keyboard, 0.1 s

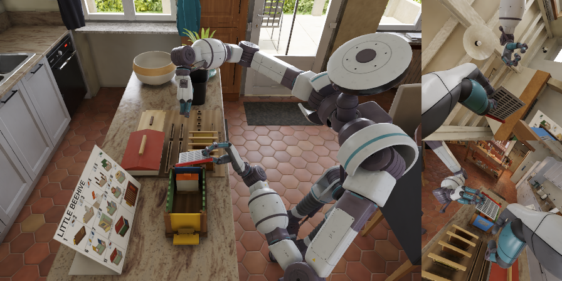R -94 730 1013, 0 100 1, -3 1 -100, 9, tips 24 37 133, 26 79 135, 9 54 93. L -6 795 817, -97 -12 -22, -3 93 -36, 0, tips 22 -45 153, 30 -64 154, 6 -64 155. Base. Camera 1986, 1 66 75, 100 -2 0

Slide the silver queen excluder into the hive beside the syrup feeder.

L> a1 f1 s3 k4
